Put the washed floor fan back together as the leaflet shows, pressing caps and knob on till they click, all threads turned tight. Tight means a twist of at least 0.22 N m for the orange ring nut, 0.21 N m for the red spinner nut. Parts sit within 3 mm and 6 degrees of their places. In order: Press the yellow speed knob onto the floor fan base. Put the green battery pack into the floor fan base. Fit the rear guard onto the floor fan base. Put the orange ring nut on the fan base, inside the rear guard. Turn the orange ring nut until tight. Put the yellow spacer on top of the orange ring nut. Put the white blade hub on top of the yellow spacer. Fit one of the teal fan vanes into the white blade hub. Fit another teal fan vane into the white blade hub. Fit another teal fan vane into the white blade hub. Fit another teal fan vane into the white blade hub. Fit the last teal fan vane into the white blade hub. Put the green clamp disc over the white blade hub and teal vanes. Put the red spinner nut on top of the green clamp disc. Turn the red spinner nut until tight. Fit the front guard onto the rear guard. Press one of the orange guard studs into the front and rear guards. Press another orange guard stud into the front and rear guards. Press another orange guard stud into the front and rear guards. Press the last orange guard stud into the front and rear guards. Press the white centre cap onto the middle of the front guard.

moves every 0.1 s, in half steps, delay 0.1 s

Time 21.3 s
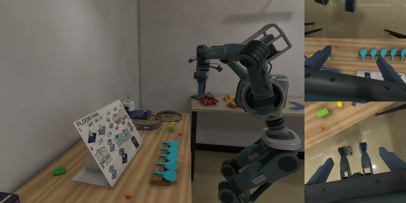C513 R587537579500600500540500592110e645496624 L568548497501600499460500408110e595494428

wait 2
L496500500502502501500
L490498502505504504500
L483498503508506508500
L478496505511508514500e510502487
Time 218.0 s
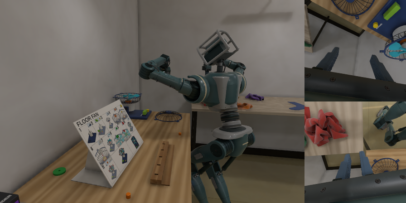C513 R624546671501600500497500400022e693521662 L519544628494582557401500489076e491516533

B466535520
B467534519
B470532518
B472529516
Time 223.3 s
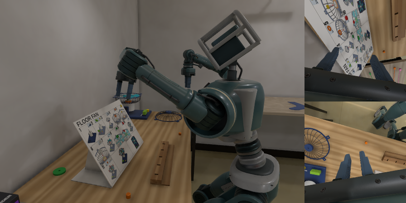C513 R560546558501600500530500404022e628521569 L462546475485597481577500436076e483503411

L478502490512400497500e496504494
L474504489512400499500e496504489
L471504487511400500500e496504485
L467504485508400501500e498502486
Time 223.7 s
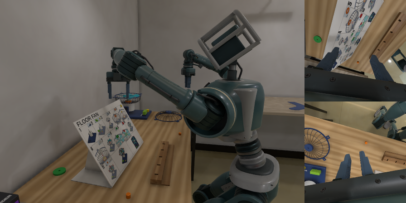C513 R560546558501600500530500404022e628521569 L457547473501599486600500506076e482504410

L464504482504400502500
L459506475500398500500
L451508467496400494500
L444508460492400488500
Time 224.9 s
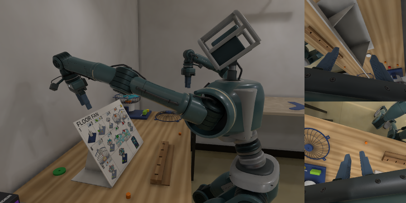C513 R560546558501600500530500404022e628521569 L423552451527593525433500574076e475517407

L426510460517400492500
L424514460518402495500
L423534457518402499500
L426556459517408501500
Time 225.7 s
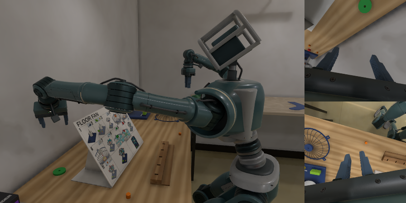C513 R560546558501600500530500404022e628521569 L395570436477582552409500459076e477525378

L499592497
L500592500
L499590502
L500590500
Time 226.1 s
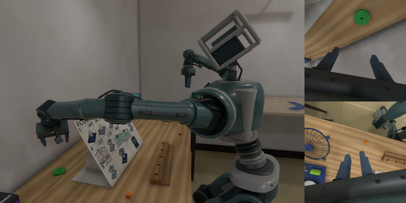C513 R560546558501600500530500404022e628521569 L394590436475582552410500457076e475533377

L500590500
L500588500
L500578500
L500562500
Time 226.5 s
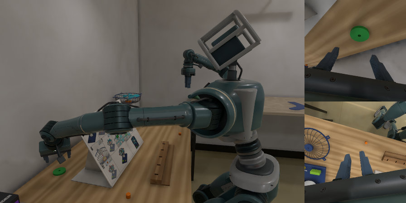C513 R560546558501600500530500404022e628521569 L394610436476582552410500457076e474542379

L498534499
hold
L500500500
hold
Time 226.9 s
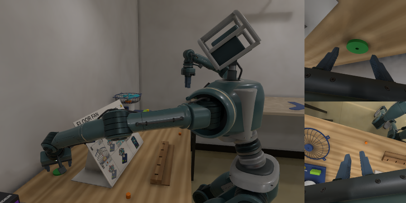C513 R560546558501600500530500404022e628521569 L394619436476582552410500457076e473547381

hold
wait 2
L497516503500500500492
L493528506501500503460
L496524505499500502460
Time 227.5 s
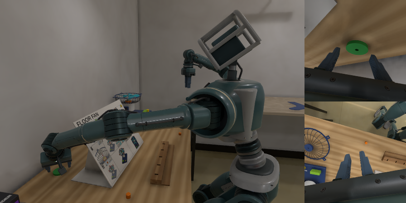C513 R560546558501600500530500404022e627521569 L394621436476582552410500457067e473547382

L497508501500500500460
L500500500500500500460
L500500500500500500490
L500500500500500500490
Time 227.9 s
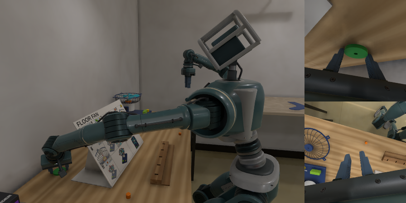C513 R560546558501600500530500404022e628521569 L393623436475582552410500457052e472550384

L500500500500500500490
hold
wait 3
L500468500
L499434502
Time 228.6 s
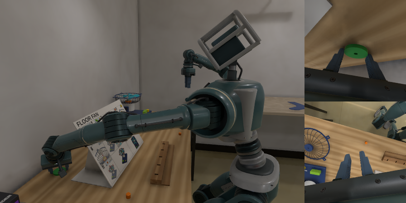C513 R560546558501600500530500404022e628521569 L393623436475582552410500457052e472550384

L500404509
L500390520
L497390542501502498500
L495404566500504500500
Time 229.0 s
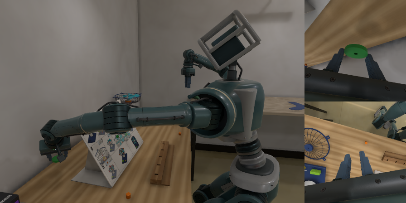C513 R560546558501600500530500404022e627521569 L393604438475582552410499457052e473540380

L493418591500506500500
L494434602500506500500
L495444609500506500500
L501448612
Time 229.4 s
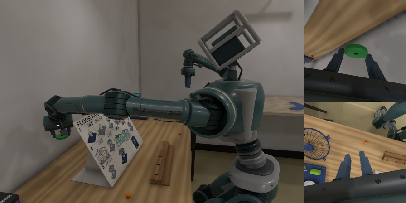C513 R560546558501600500530500404022e627521569 L392586456477582552408500460052e471533393

L511452612500504500500
L521452610500506500500
L535456609500508500500
L547462606500506500500
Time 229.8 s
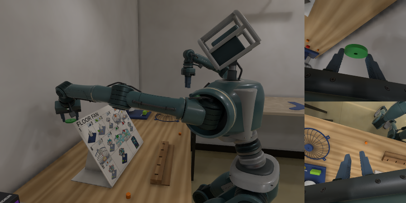C513 R560546558501600500530500404022e627521569 L394575480479582553407500464052e472532416

L558466602502506501500
L565470599502506501500
L570472594500506500500
L572474589500506500500
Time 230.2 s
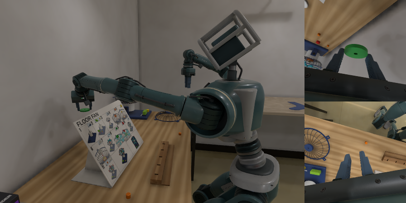C513 R560546558501600500530500404022e627521569 L406568502482582555405500468052e475527426

L559482570500504500500
L542486549500504500500e516482527
L521494527
hold
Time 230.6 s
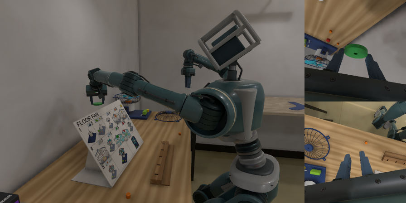C513 R560546558501600500530500404022e627521569 L419563518483582555404500471052e479522433

L500500500
hold
hold
B501498500
B502496500
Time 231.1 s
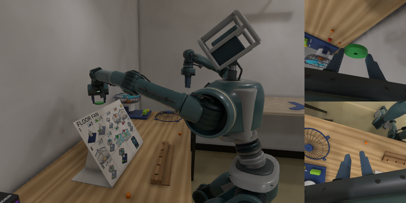C513 R560546558501600500530500404022e628521569 L419563519484582555404500472052e480522434

B503493500
B505490500
B506487500
B507485500
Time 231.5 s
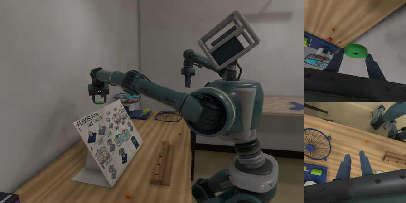C513 R561546561501600500530500404022e628521574 L420563523484582555404500472052e480522438

B509482500
B510480500
B511477500
B512475500
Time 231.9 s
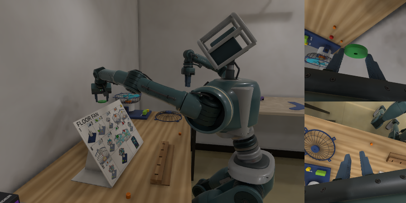C513 R562546569501600500530500404022e630521580 L421563530484582555404500472052e482522445

B513473501
B514471501
B515469500
B516467500
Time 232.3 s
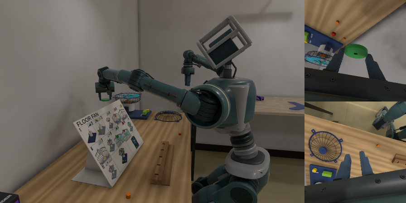C513 R564546581501600500530500405022e632521593 L423563543484582555404500472052e484522457

B517465500
B517464500
B517463500
B518462501
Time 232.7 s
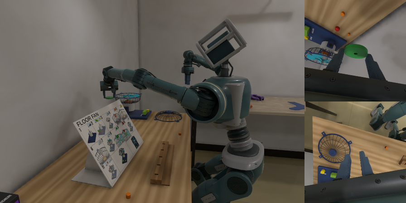C513 R567546598501600500530500405022e635521609 L426563559484582555404500472052e487522474

B519461501
B519460500
B519460500
B519461500
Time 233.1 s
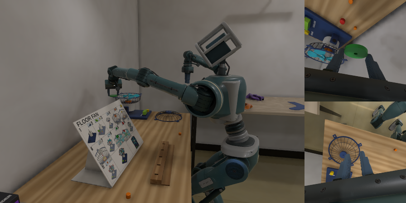C513 R570546616501600500530500405022e638521628 L430563577484582555404500471052e490522492

B519461501
B519460501
B519460500
B519461500
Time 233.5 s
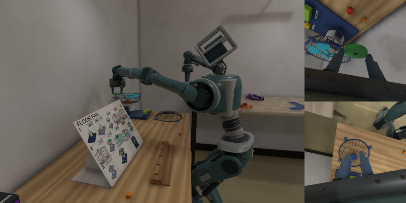C513 R573546635501600500530500405022e641521647 L433563596483582555404500471052e493522511

B518463500
B518464500
B517464500
B516466501
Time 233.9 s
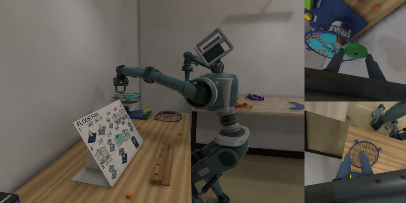C513 R576546653501600500530500405022e644521665 L436563614483582555404500471052e496522529

B516467501
B515469500
B514471500
B513473500
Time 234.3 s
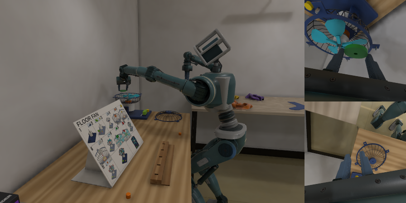C513 R579546669501600500530500405022e646521681 L438563629483582555404500471052e499522544

B512475500
B511478500
B509481500
B508483500
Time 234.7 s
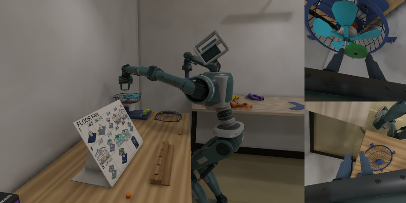C513 R581546682501600500530500405022e649521695 L441563643483582555404500471052e502522558

B507485500
B506488500
B504491501
B503494501
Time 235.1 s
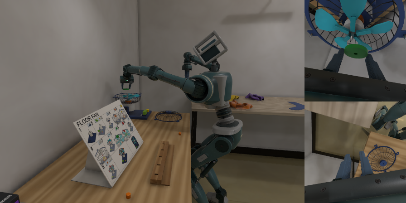C513 R582546688501600500530500405022e650521700 L442563649483582555404500471052e503522563

B502497500
hold
hold
hold
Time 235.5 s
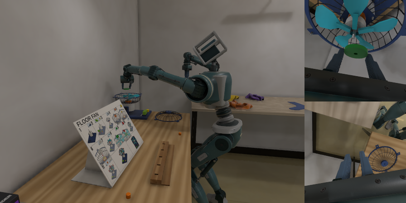C513 R582546690501600500530500405022e650521702 L442563650483582555404500471052e503522565

hold
hold
L510510502500512500500
L518520504500524500500
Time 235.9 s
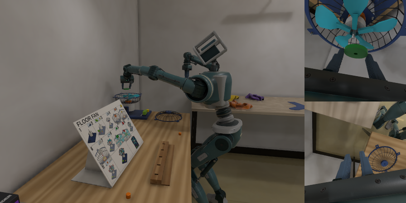C513 R582546690501600500530500405022e650521701 L442563650484582555404500472052e503522565

L515528505500524500500
L510528502500516500500
L505518502
hold
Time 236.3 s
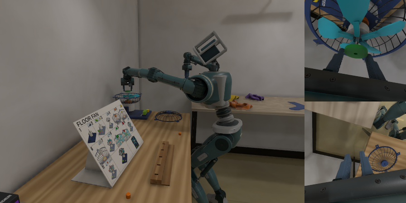C513 R582546690501600500530500405022e650521701 L445569651492582557401500486052e502525565

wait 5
L500502500
L500506500
L501512498
L501512498
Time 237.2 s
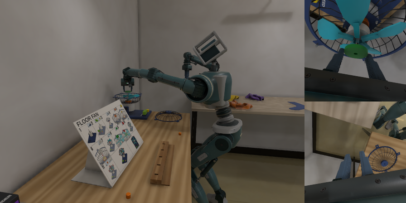C513 R582546690501600500530500405022e650521701 L445569651492582557401500486052e501526565

L498510499
L500510500
L500510500
L500512500
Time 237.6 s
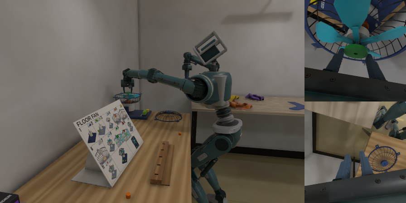C513 R582546690501600500530500405022e650521701 L445572651492582557401500486052e501527564

L500512500
L500512500
L500510500
L500512500
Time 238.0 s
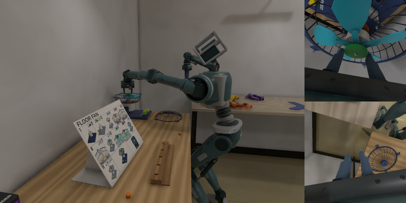C513 R582546690501600500530500405022e650521701 L445574651492582557401500486052e501528564

hold
L500500500
hold
hold
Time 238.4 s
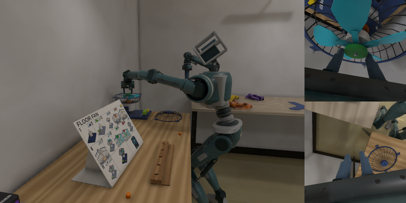C513 R582546690501600500530500405022e650521702 L445574651492582557401500486052e500528564

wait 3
L500502500
L500504500
L497504501
L496504500
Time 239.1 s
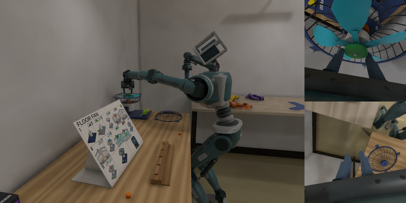C513 R582546690501600500530500405022e650521701 L445575651492582557401500486052e500528564

L501504498
L506500496
L506498501
L504498502498500499500
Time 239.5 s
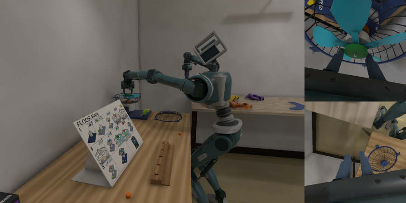C513 R582546690501600500530500405022e650521702 L445575651491582557401499486052e500528563

L498498499
L495500496
L498500495
L501500494
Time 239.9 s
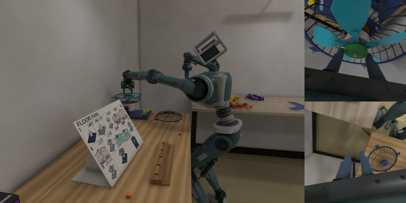C513 R582546690501600500530500405022e650521701 L445575651492582557401500486052e501528564

L501500498
L500500504
L499500502
L501500498
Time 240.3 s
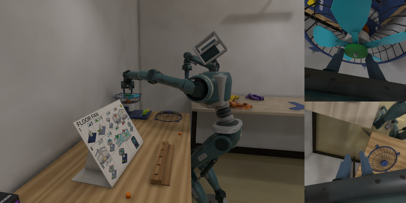C513 R582546690501600500530500405022e650521701 L445575651492582556401500486052e501528564

hold
hold
hold
L500502500
L500506500
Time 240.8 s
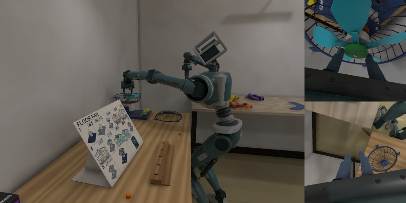C513 R582546690501600500530500405022e650521701 L445575651492582556401500486052e501528564

L500506500
hold
hold
R481504522502490495530 L500500500500500500516
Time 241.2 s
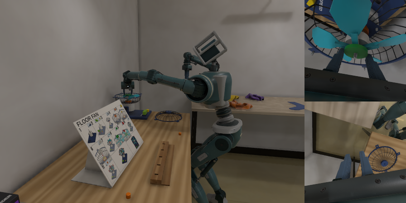C513 R582546690501600500530500405022e650521701 L445576651492582556401500486052e500528564

R462508547505480489500e460472496 L500494500
R442512571507472484500e442450487 L501470498
R433510586510466483500e425440478 L507442490498502499500
R427512595513462482500e410452475 L527434459492508499500
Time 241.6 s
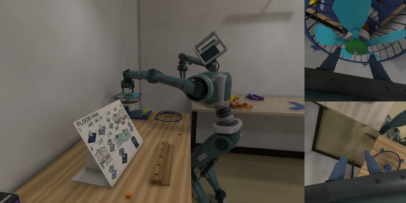C513 R573547701510599504545499411048e642515700 L446572651492582556401500486068e501527564

R425512600514460482500e400474478 L546444426485516500500
R424512598516460483500 L557458405481520498500
R421512599518460484500 L566472396477522498500
R421512599520462485500 L569476393477522498500
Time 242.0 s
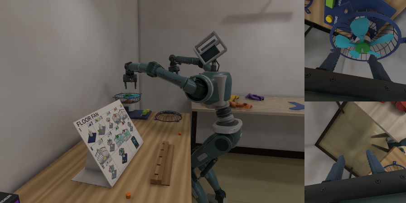C513 R557550722520596518568499427052e621509696 L455561635498588547400499498068e501515550

R426510592519464487500 L568476392476522500500
R441508574516470489500 L567476389476522500500
R458504551511478494500 L566478391478524501500
R477502527508488497500 L566478391477524503500e529474421
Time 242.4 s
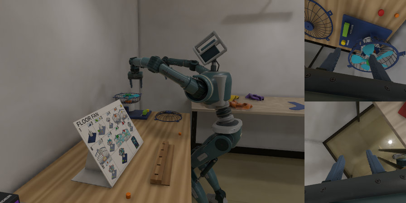C513 R543552739523592533583499445052e598514688 L470555611504595532401499514068e503507530

L565476393476522505500e529482425
L565476393476522505500e521504424
L565476393476522505500
L562476394478522505500
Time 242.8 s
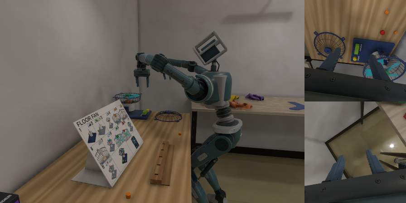C513 R541552741522591536585499448052e593517686 L483550589504599515405499530068e509504513

L557476401480522506500
L546480420482518505500
L531488444488512503500
R499502502 L517494471493506501500
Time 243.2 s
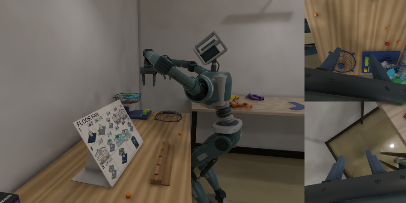C513 R541552741522591536585500448052e593516686 L494545570500600502410499543068e514507499

hold
hold
hold
hold
B500500505
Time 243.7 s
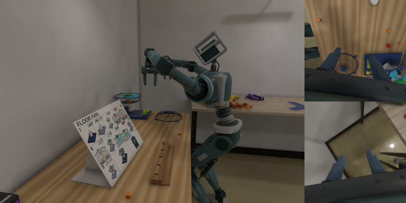C513 R541552741522591536585500448052e593517686 L495544567500600500410500544068e515507497

B499500514
B499499524
L499500497 B499499533
B498499542
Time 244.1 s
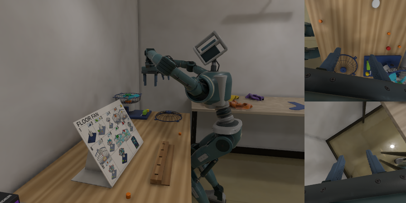C513 R535552738521591537587500451052e589517685 L496544563500600500409500541068e518507493

B498498551
B498498559
B497498565
B497498571
